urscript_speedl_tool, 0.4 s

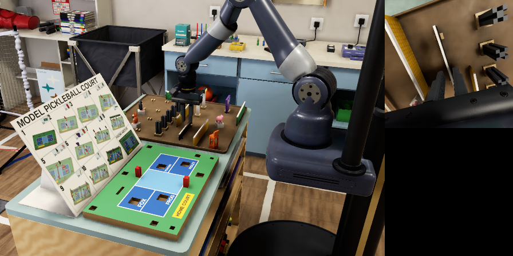R -14 600 1291, 0 100 0, -95 0 30, 18. Base. Camera 656, 1 44 90, 100 -1 0

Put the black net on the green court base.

speedl(in_tool([0.002, 0.001, 0.075, 0.00, 0.00, 0.00]), a=5)
rq_move(214)
set_base([0.000, 0.000, 0.000])
